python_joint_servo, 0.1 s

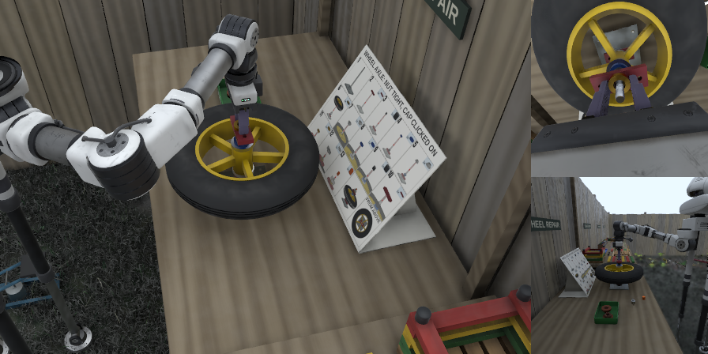R joints 52 102 -80 106 -75 95 -126, 712 24 1023, 0 1 -100, -4 100 1, 33. Torso joints 640. Base. Camera 577 -919 1823, 14 69 -71, 98 -19 1
arm.servo_j([0.907, 1.784, -1.403, 1.855, -1.318, 1.661, -2.206])
arm.gripper.move(0.033)
torso.move(0.640)
base.move(0.000, 0.000, 0.000)

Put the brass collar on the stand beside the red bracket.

arm.servo_j([0.907, 1.781, -1.406, 1.857, -1.321, 1.659, -2.206])
arm.gripper.move(0.054)
